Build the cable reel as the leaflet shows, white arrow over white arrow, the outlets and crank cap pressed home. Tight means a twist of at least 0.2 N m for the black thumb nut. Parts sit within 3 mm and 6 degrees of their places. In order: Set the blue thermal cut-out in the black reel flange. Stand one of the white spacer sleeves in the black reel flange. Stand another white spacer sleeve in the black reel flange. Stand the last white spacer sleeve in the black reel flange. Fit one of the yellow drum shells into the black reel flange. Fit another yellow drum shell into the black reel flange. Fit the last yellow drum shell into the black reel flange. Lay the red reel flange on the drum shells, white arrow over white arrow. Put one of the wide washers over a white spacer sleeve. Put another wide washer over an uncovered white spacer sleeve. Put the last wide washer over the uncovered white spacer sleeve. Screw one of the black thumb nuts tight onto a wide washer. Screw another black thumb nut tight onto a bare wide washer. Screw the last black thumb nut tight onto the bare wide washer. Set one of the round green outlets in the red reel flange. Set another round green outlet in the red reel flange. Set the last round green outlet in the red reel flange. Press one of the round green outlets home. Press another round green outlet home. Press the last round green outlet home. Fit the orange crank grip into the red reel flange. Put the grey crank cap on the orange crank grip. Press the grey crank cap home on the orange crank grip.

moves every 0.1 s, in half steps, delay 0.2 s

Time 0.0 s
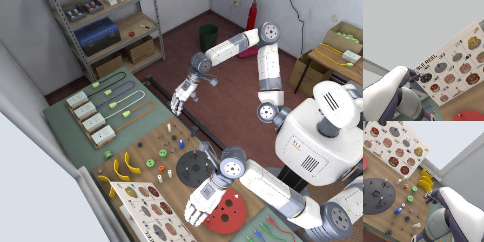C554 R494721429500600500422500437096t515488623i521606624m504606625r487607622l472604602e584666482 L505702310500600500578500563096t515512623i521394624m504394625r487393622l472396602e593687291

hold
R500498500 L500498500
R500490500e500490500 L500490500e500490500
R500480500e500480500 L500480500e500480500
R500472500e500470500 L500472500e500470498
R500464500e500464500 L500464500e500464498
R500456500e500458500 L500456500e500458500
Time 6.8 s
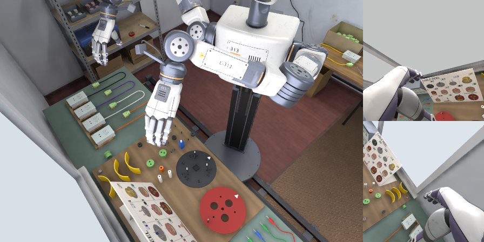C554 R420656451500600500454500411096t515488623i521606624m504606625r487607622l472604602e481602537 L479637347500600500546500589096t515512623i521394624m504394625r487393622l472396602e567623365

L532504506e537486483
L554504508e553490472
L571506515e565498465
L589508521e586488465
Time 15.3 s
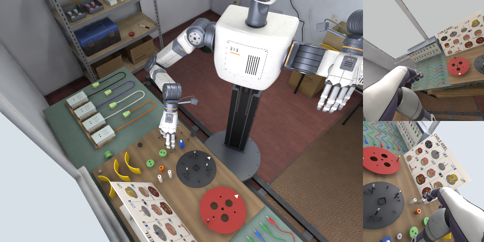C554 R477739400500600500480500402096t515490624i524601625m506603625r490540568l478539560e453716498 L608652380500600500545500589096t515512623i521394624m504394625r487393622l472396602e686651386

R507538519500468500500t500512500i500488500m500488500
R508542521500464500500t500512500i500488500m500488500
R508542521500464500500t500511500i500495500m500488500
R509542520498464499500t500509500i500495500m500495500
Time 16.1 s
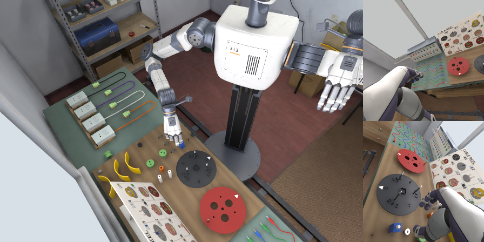C554 R480754408499600500523500403041t515519625i524574626m506576625r490540566l479539560e448705509 L608652380500600500545500589096t515512623i521394624m504394625r487393622l472396602e686651386

R508540521498466499500i500501500l500500501
R507538519498468499500l500500501
R506536516500474500500l501500500
R504536509500484500500
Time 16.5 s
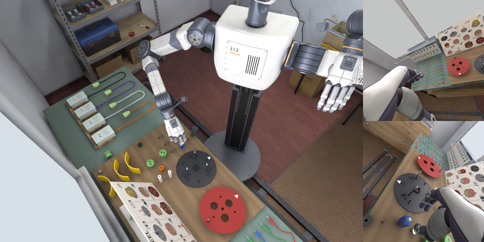C554 R482763412500600500548500412037t515521624i523573625m506573625r490540566l478539560e445701509 L608652380500600500545500589096t515512623i521394624m504394625r487393622l472396602e686651386

R502532504500492500500
hold
R500504500
hold
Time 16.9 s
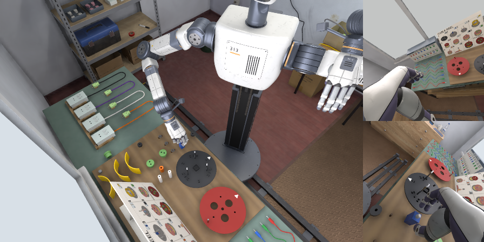C554 R483771414500600500560500420038t515521624i524573625m506573625r490540566l479539560e445702508 L608652380500600500545500589096t515512623i521394624m504394625r487393622l472396602e686651386

hold
R500508500
R501518498500502500500t500505500i500495500m500495500
R501526498
R503524499t500505500i500495500m500495500
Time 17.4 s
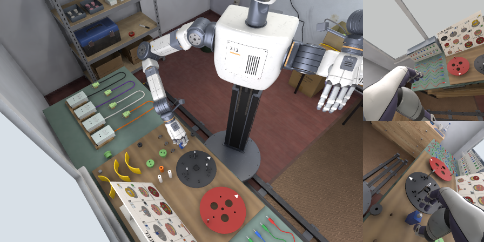C554 R483772414500600500560500420037t515521625i524573625m506573625r490540566l479539560e445702508 L608652380500600500545500589096t515512623i521394624m504394625r487393622l472396602e686651386

R500516500t500505500i500495500m500495500
R498508499t500504500i500495500m500495500
Rt500505500i500495500m500495500
Rt500504500i500495500m500495500
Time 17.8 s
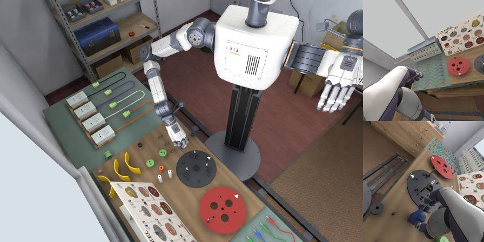C554 R483776414500600500559500419023t515528625i524566625m506566626r490540566l479539560e447705508 L608652380500600500545500589096t515512623i521394624m504394625r487393622l472396602e686651386

Rt500501500i500499500m500499500
Rt501509497i499497499m500496498r500501499l500500499
Rt501518494i499493497m500493496r500500497l500500497
Rt502522492i498490496m500490495r500500497
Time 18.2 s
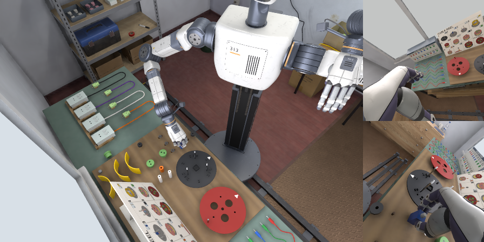C554 R483776414500600500559500419020t515529625i524563626m506563626r490540566l479539560e447705508 L608652380500600500545500589096t515512623i521394624m504394625r487393622l472396602e686651386

Rt502520493r500500497l501500497
R502494501t502520493i499489497m499489496r500500497
R502472501i499489497r500500497l501501498
R501444498r500500497l500501498
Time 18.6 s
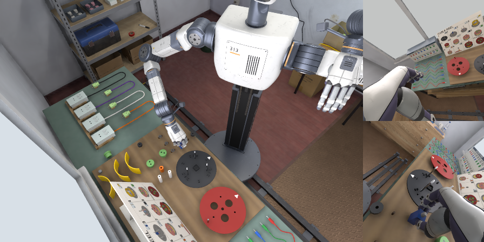C554 R483777414500600500559500419017t516531624i523563625m507563625r490540562l479539556e447705508 L608652380500600500545500589096t515512623i521394624m504394625r487393622l472396602e686651386

R503420492
R511408483r500501497l500500498
R522418462
R534436439500498500500l500501498
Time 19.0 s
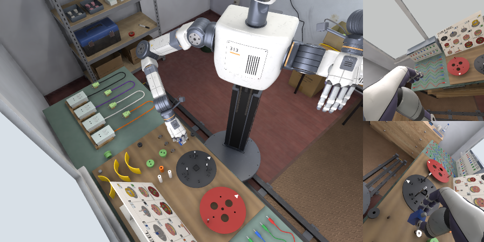C554 R484764413500600500559500419017t516531624i524563625m506562625r490540559l479540554e444701508 L608652380500600500545500589096t515512623i521394624m504394625r487393622l472396602e686651386

R545462422500496500500
R551482414500494500500r500501499
R552500412
R548512417500496500500
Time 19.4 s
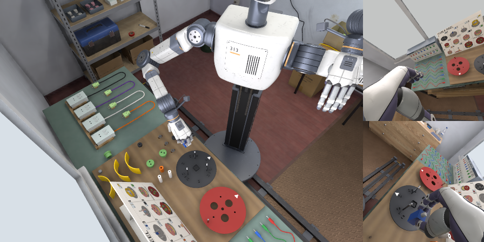C554 R491752400500600500561500421017t516531624i524563625m506562625r490541557l478541552e445707496 L608652380500600500545500589096t515512623i521394624m504394625r487393622l472396602e686651386

R538532434t501520493r499501499l500501499
R526546455500498500500
R515558476
R506562490
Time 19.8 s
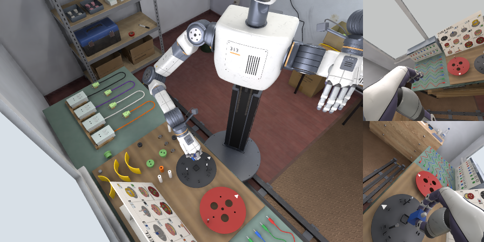C554 R500756384500600500563501422017t515531624i524563625m506562625r490542556l478542551e452718477 L608652380500600500545500589096t515512623i521394624m504394625r487393622l472396602e686651386

R501560498
R500550500
R502530501
R500510500
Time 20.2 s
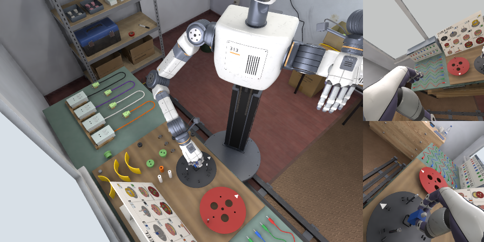C554 R502769382500600500563500422017t515531624i524563625m506562625r490542556l478542551e457722475 L608652380500600500545500589096t515512623i521394624m504394625r487393622l472396602e686651386

hold
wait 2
R500500500
R499500497501500498500
R500502496
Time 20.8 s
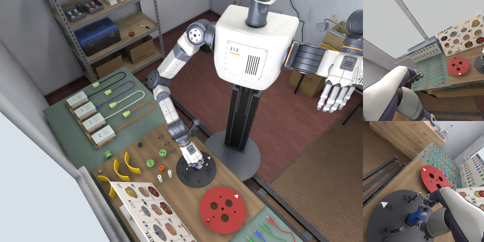C554 R502771382500600500563500422017t515531624i524563625m506562625r490542556l478542551e458723476 L608652380500600500545500589096t515512623i521394624m504394625r487393622l472396602e686651386

R499506497503500499500
R498508499
R500508500
R500508500
